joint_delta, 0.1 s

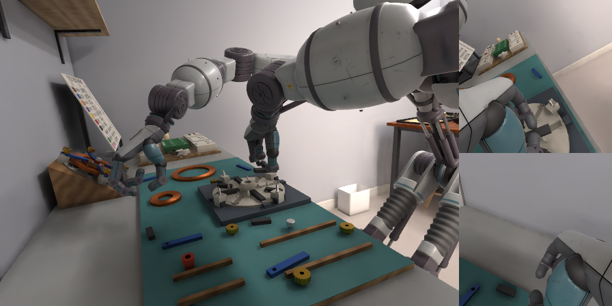R joints 135 24 -115 75 91 -36 56, 948 19 88, -6 34 -94, 99 12 -2, 11, tips 24 36 134, 26 80 135, 9 55 93. L joints 132 45 -103 111 114 -50 -28, 630 27 87, -7 1 -100, -6 100 2, 0, tips 24 -43 134, 27 -72 135, 9 -55 79. Torso joints 363. Base. Camera 923 626 313, -30 -92 -25, -94 33 -9

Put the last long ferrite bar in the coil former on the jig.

R497492500485492500503500t500500500i500499500m500500500 L495487505515489515522499t501494497i501506497m500500500 B500500500
